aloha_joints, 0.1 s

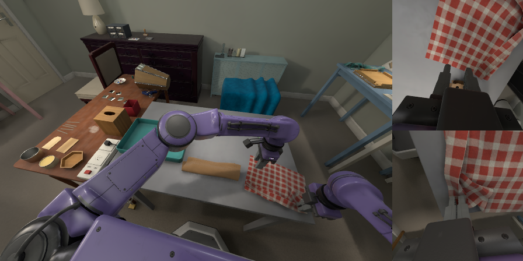R joints 139 107 33 137 -69 -113 -19, 330 -354 21, 0 0 -100, 100 3 0, 5. L joints 102 -21 70 54 -35 -95 11, 455 -183 71, -5 0 -100, -100 -5 5, 28. Torso joints 636. Base. Camera 126 18 590, 64 15 -75, 23 -97 0
[1.785, -0.360, 1.226, 0.942, -0.611, -1.650, 0.185, 0.30, 2.423, 1.873, 0.569, 2.389, -1.201, -1.975, -0.326, 0.06, 0.636, 0.000, 0.000, 0.000]

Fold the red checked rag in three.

[1.784, -0.361, 1.226, 0.941, -0.611, -1.651, 0.185, 0.30, 2.449, 1.803, 0.604, 2.365, -1.113, -1.985, -0.310, 0.23, 0.636, 0.000, 0.000, 0.000]
